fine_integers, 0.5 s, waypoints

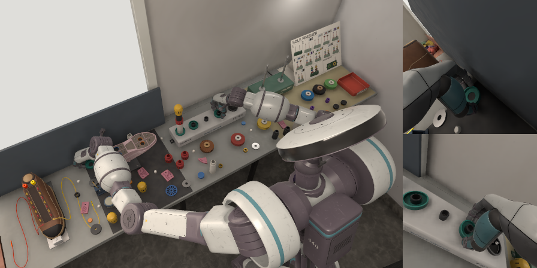R 788 -184 76, 0 1 -100, 100 0 0, 49, tips 21 22 153, 33 92 155, 9 91 154. L 870 576 23, 12 -4 -99, -35 -94 0, 47, tips 21 -23 153, 34 -91 154, 9 -91 154. Base. Camera -110 476 1403, 50 -30 -81, -51 -86 1
78752,-18409,7628,-22202,-22112,-77,4868,2141,2247,15326,3323,9187,15481,917,9124,15425,87047,57598,2286,30663,-5514,1950,4750,2086,-2327,15307,3403,-9110,15443,912,-9123,15419,0,0,0

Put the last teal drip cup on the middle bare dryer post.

78737,-18419,7430,-22180,-22114,-41,3367,2216,4649,14831,3259,7954,15247,887,7999,15132,87081,57589,6207,30663,-5514,1950,3285,2415,-5772,14395,3168,-7322,15040,859,-7453,14921,-9,0,2
